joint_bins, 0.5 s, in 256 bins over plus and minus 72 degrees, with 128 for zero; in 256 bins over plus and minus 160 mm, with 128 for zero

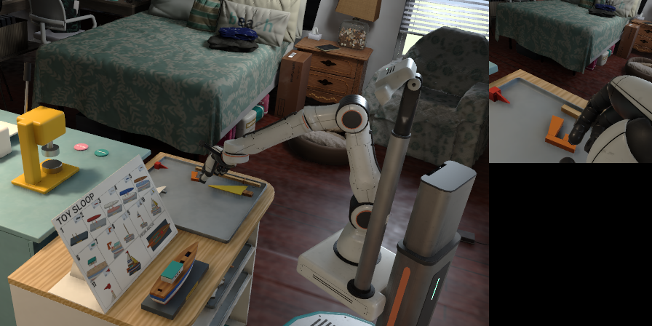R joints -32 12 113 -78 49 125, 660 223 56, 40 24 -88, 63 -77 8, 8, tips 25 45 155, 25 88 156, 9 62 105, -14 57 94, -31 55 85. Torso joints 405. Base. Camera -617 1375 1070, 59 -65 -48, -70 -71 9

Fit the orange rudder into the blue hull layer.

135 136 123 131 124 131 15 128 128 128 128 128 128 128 128 128 128 128 128 128 128 128 128 128 128 128
